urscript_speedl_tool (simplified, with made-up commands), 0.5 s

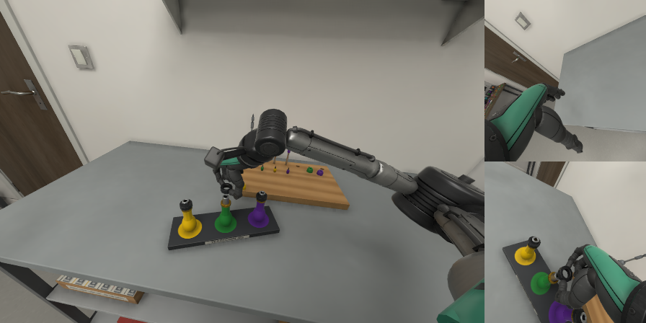R -24 290 329, 0 100 0, -63 0 77, 16, tips 17 25 106, 17 67 107, 6 45 63, -10 42 56, -22 41 51. L -461 148 206, 0 100 0, 35 0 -94, 96, tips 15 12 123, 21 -106 124, 4 -106 125, -13 -107 122, -28 -104 102. Base. Head -20 23. Camera 435, 3 51 86, 100 -5 0

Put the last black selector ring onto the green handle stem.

right: speedl(in_tool([0.006, 0.002, 0.014, 0.00, 0.00, 0.00]), a=5)
right: rq_move(253)
right: set_thumb([0.000, 0.000, 0.000])
right: set_index([0.000, 0.000, 0.000])
right: set_middle([0.000, 0.000, 0.000])
right: set_ring([0.000, 0.000, 0.000])
right: set_little([0.000, 0.000, 0.000])
left: speedl(in_tool([0.000, 0.000, 0.000, 0.00, 0.00, 0.00]), a=5)
left: rq_move(0)
left: set_thumb([0.000, 0.000, 0.000])
left: set_index([0.000, 0.000, 0.000])
left: set_middle([0.000, 0.000, 0.000])
left: set_ring([0.000, 0.000, 0.000])
left: set_little([0.000, 0.000, 0.000])
set_base([0.000, 0.000, 0.000])
set_head([0.00, 0.00])
